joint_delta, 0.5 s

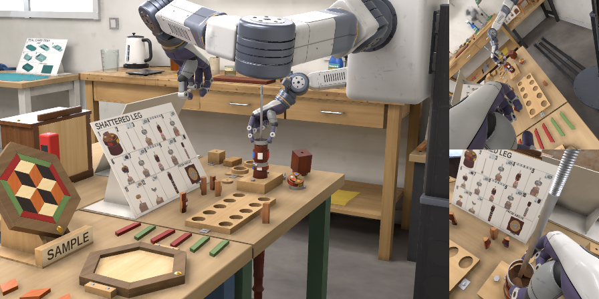R joints 21 61 -38 96 79 -40 12, 527 -298 146, -9 41 -91, 98 18 -2, 28, tips 15 16 124, 15 74 125, 6 45 63, -10 43 56, -22 42 51. L joints 50 82 -42 111 -59 83 116, 400 330 370, 0 0 -100, 3 100 0, 23, tips 16 -21 107, 17 -73 108, 6 -44 74, -10 -40 66, -21 -39 59. Torso joints 818. Base. Camera -315 1530 587, 46 -86 -23, -88 -47 0

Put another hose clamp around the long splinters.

R499498499498499502499485t502516498i502485497m500500500r500499500l500500500 L500500500500500500500499t500500499i500500500m501500500r500500500l500500500 B500500500
